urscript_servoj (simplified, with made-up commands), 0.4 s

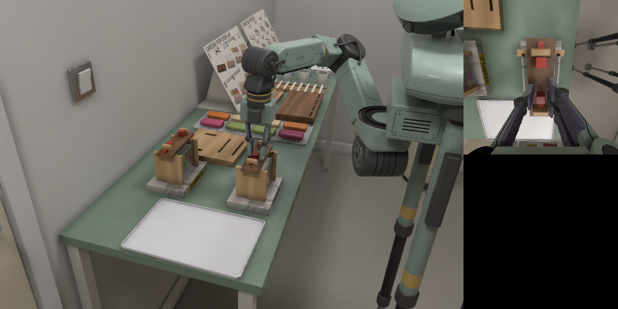R joints 71 114 -62 128 -54 95 155, 538 16 153, 0 0 -100, -100 1 0, 23. Torso joints 618. Base. Camera 287 972 694, 28 -83 -49, -95 -32 0
servoj([1.2424, 1.9961, -1.0853, 2.2376, -0.9441, 1.6520, 2.7059])
rq_move(205)
set_torso([0.618])
set_base([0.000, 0.000, 0.0000])

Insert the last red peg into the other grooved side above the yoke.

servoj([1.2695, 1.9938, -1.0513, 2.2826, -0.9202, 1.6499, 2.7302])
set_base([0.000, 0.000, 0.0001])
